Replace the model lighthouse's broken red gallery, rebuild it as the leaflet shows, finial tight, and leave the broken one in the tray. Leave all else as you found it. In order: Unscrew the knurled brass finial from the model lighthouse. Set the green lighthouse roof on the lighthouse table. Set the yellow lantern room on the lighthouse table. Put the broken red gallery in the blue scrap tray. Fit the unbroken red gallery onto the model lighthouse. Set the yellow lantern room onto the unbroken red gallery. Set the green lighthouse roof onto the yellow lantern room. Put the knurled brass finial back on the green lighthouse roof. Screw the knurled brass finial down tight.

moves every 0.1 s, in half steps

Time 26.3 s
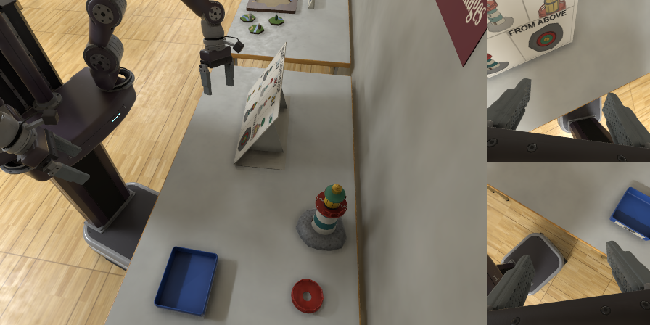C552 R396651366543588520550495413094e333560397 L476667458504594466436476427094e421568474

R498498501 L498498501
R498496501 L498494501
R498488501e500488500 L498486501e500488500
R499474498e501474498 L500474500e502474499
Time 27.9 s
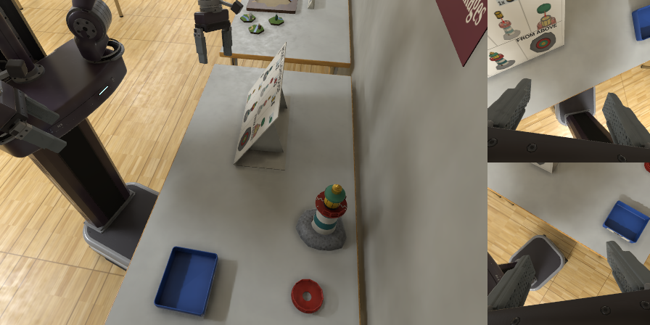C552 R396621366543588520550495413094e332533398 L476636458504594466436476427094e420540474

R498458499e500460500 L498456499e500460500
R498460501e500460500 L498458501e500460500
R498460501e500460500 L498460501e502460499
R498462501e501460498 L500462500e502460499
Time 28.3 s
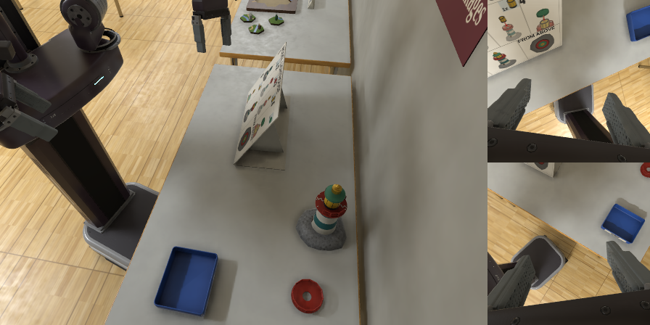C552 R396613366543588520550495413094e332524398 L476629458504594466436476427094e420531474

R499468498e505458494 L499468498e506462500
R499480498e507468494 L498478499e506472500
hold
R498498501
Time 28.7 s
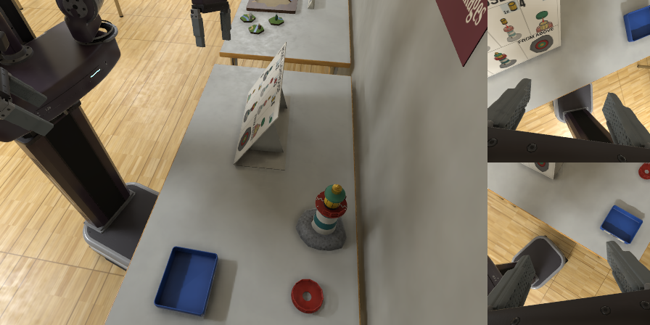C552 R396609366543588520550495413094e334518397 L476624458504594466436476427094e421525474

hold
hold
L500498500
L500498500 B501500500
B506499501
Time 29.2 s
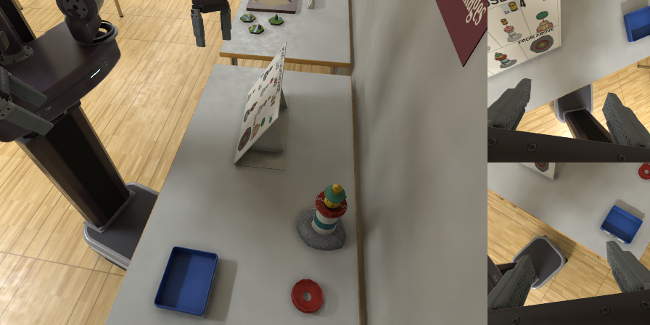C552 R396609366543588520550495413094e333518397 L476624458504594466436476427094e421525474

B515499502
B526498503
B536497504
B544496506
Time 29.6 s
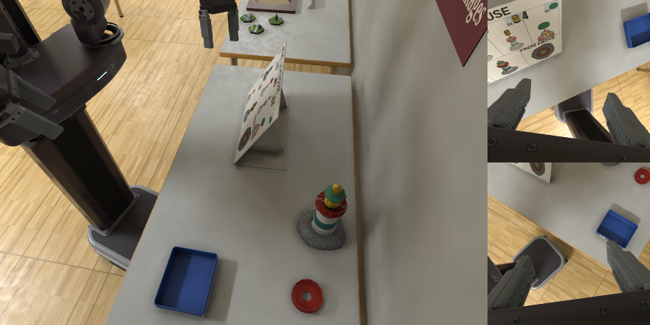C552 R405609362543588520551495414094e343518391 L484624454505594466436476427094e430525469

B551495507
B557495507
B561495507
B564494508
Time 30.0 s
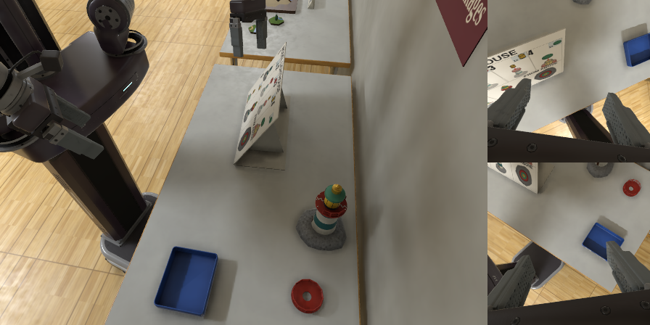C552 R425609351542588521552495415094e364518379 L503624445505594466438476425094e450525458

B565494509
B564495508
B561495507
B557495507
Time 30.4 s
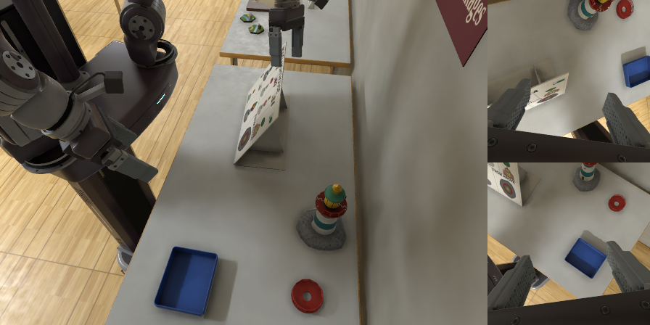C552 R455609336541588522555495416094e390518364 L530624432505594467440476424094e473525446

B552495507
B544496506
B535497505
B526498503
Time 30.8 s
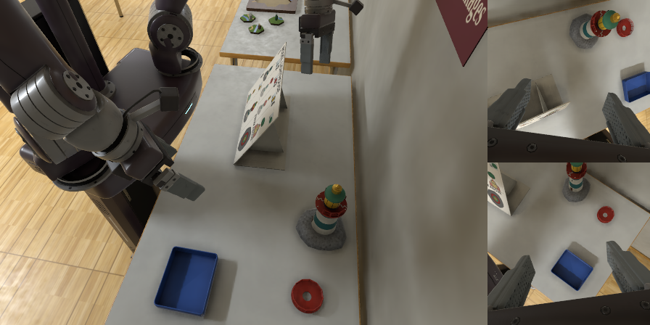C552 R474609328541588523556496417094e408518355 L547624425506594467441476423094e489525438

B516499502
hold
hold
hold
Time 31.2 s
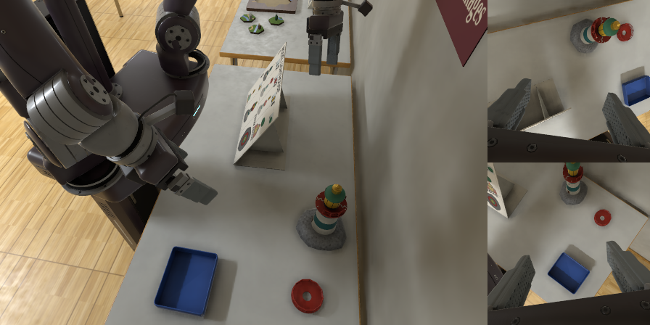C552 R477609327541588523556495418094e411518353 L550624424506594467441476422094e493525436

hold
hold
hold
hold
